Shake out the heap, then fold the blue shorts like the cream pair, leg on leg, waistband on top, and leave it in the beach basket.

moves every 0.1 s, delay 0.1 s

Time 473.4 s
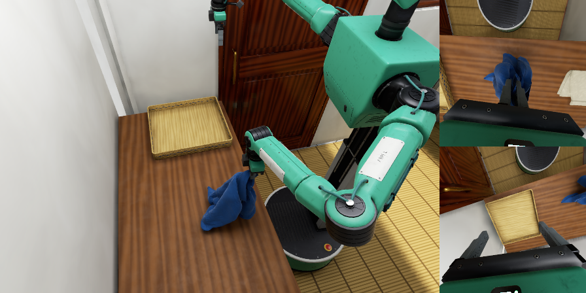C549 R496644539500600499512499401110e571603595 L529711392499600501512501401008e572635311

hold
hold
hold
hold
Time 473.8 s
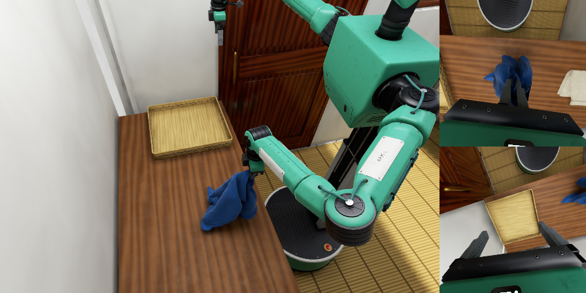C549 R496644539500600499512499401110e571603595 L529711392499600501512501401008e572635311

hold
hold
hold
hold
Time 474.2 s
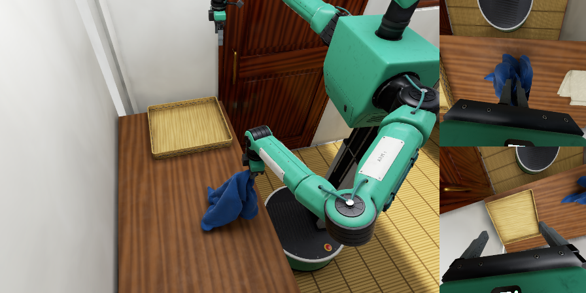C549 R496644539500600499512499401110e571603595 L529711392499600501512501401008e572635311

hold
hold
hold
hold
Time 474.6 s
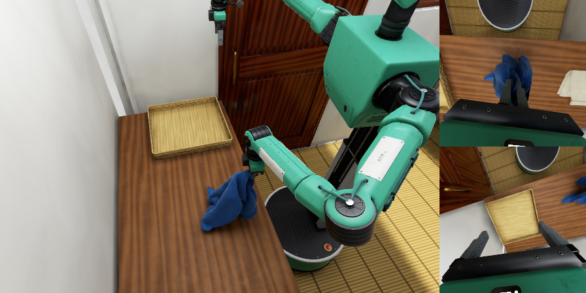C549 R496644539500600499512499401110e571603595 L529711392499600501512501401008e572635311

hold
hold
hold
hold
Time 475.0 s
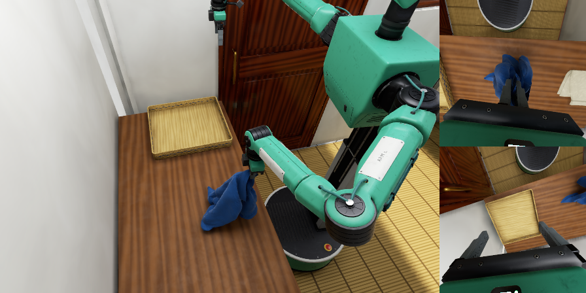C549 R496644539500600499512499401110e571603595 L529711392499600501512501401008e572635311

hold
hold
hold
hold
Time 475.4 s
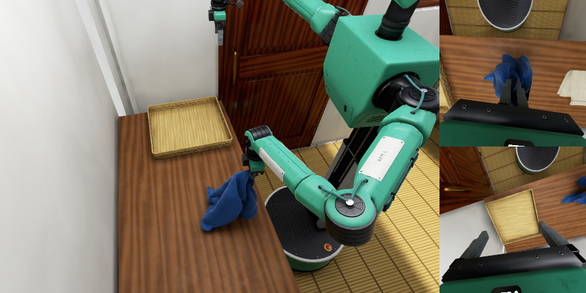C549 R496644539500600499512499401110e571603595 L529711392499600501512501401008e572635311

hold
hold
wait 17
R501499496498502498500 L499494500
R501499492496504495500 L497488500500500501500
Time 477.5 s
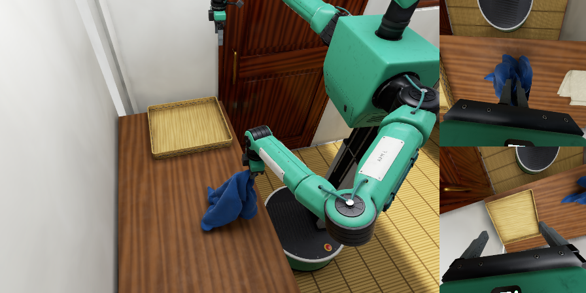C549 R496644539500600499512499401110e570603595 L529711392499600501512501401008e571634311

R501500488494507492500 L494482500500500502500
R501500486492509490500 L492479501
R501500484491511488500 L491477501500500502500
R501500483491511488500 L491476501
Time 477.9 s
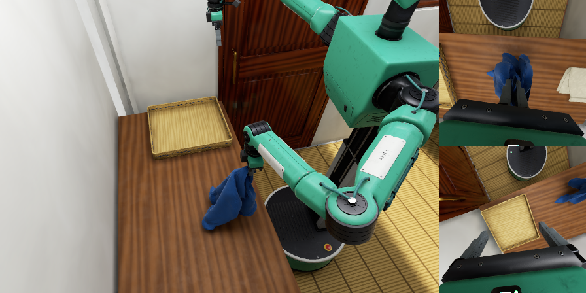C549 R496644534512599489500489401110e566603592 L526704392498600501512502401008e571631311

R501500483491510489500 L491475501499500502500
R501499483491510489500 L491476502
R500499483491510489500 L491476502500500502500
R500499483491510488500 L491476501500500502500
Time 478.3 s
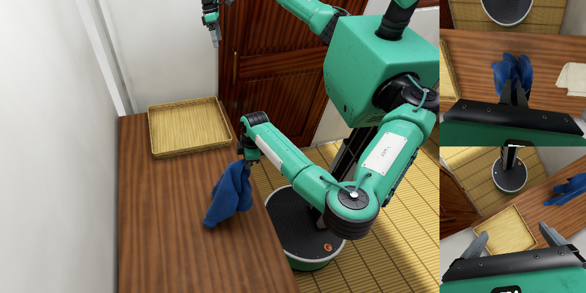C549 R495644527525593473483477404110e562604589 L522694393496600500512501401008e569627312

R500499484491510488500 L491476500
R500499483491510489500 L491476501499500502500
R500499483491511489500 L491476502
R500498484491511489500 L491476501500500502500
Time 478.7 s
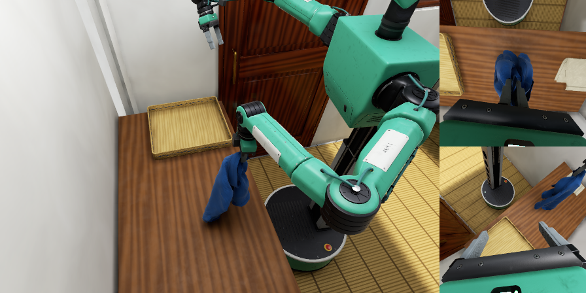C549 R494645520535583457464470412110e558606587 L517684394494600500512501401008e567622314

R499498484491510489500e492504494 L492476501500500502500e496487504
R499498483491510489500e492504494 L492475501500500502500e495486505
R499498483491510488500e493507495 L491476501500500502500
R499498483491510488500e494509496 L491476501500500502500
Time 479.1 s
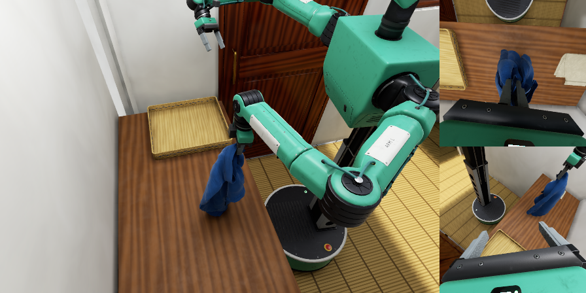C549 R493644514540570441446466423110e556609586 L513675395492600500512501401008e566617315

R499498483491510489500e494507496 L491476501499500502500
R498498483491511489500 L491476501499500502500
R498498484491511488500 L491476501500500502500
R498498484491510488500 L491475501500500502500
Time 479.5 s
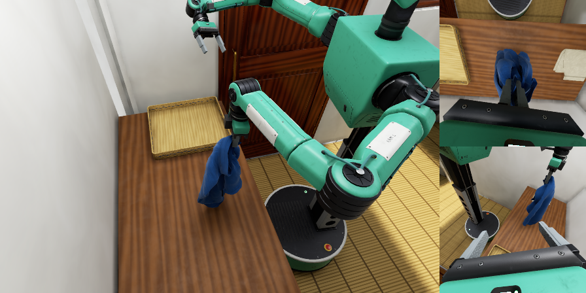C549 R492644508541557429432467434110e556611585 L510667395490599499512500401008e565614317

R498497484491510489500 L492476501500499502500
R498497483491511489500 L492476501499499502500
R497497484491511489500 L491476501499500502500
R497498485491510489500 L491476501500500502500
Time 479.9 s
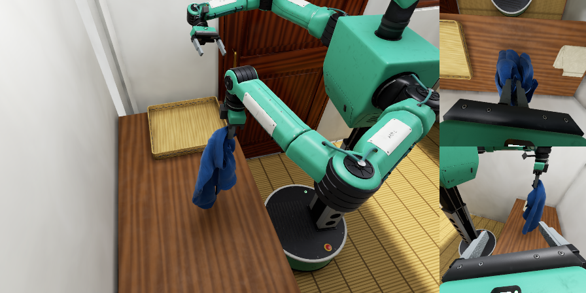C549 R490643501537538415417474452110e556616586 L505656396488599499513500401008e562608319

R497498485491510488500 L491476501500500502500
R497498484491510488500 L491476501500500502500
R497497484491511489500 L492476501500500502500
R496497485491511489500 L492475500499500503500
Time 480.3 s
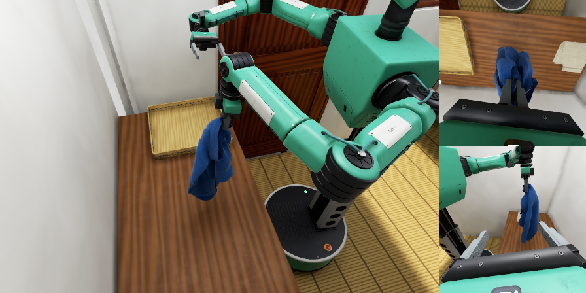C549 R488643495531522407408482465110e556619586 L501648397486599499513500401008e561605321

R496497485491510489500 L492475501
R496497485491510489500 L491476501500500502500
R497498488493508491500 L493481500500500502500
R498498491495506493500e499503499 L496486500e498492505
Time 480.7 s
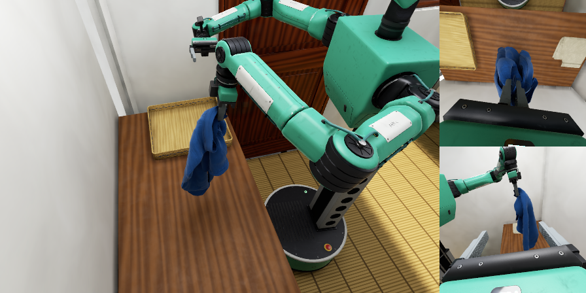C549 R485642489517504402402496483110e558624588 L496637398483599498513500401008e560600325

R500498495497504497500 L499491499e498495504
Le498498503
R502499499500500500500 L502499499
hold
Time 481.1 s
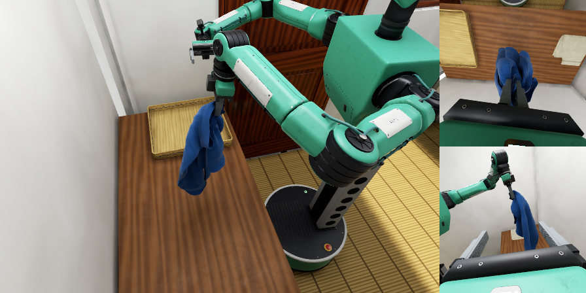C549 R485642487512500401401500488110e558624588 L495635398483598498513500401008e560599325

hold
hold
R503498498
R504497498
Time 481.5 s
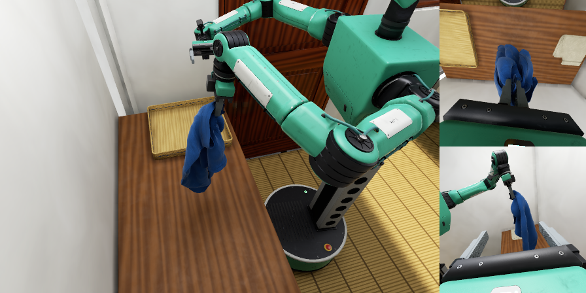C549 R485642487513500401401500487110e558624588 L495635398483598498513500401008e560599325

hold
hold
hold
hold
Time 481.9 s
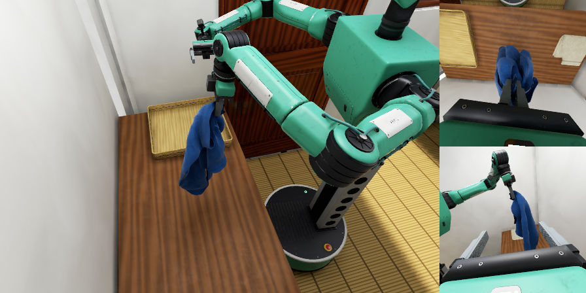C549 R485642487513500401401500487110e558624588 L495635398483598498513500401008e560599325

hold
hold
hold
hold
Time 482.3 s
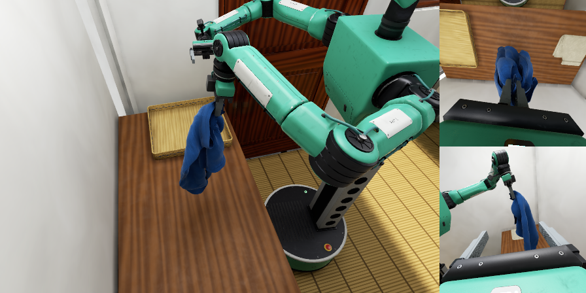C549 R485642487513500401401500487110e558624588 L495635398483598498513500401008e560599325

hold
hold
hold
hold
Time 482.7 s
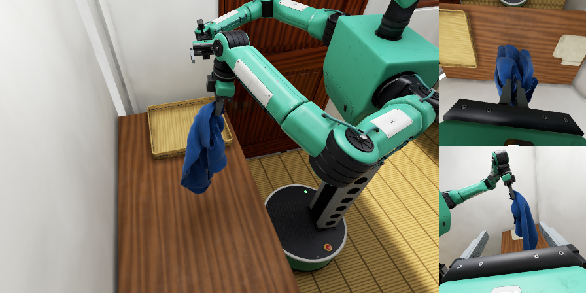C549 R485642487513500401401500487110e558624588 L495635398483598498513500401008e560599325

hold
hold
hold
hold
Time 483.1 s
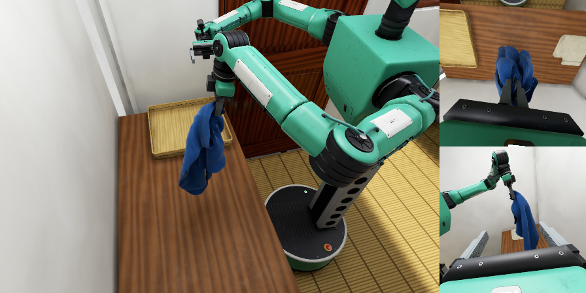C549 R485642487513500401401500487110e558624588 L495635398483598498513500401008e560599325

hold
hold
hold
hold
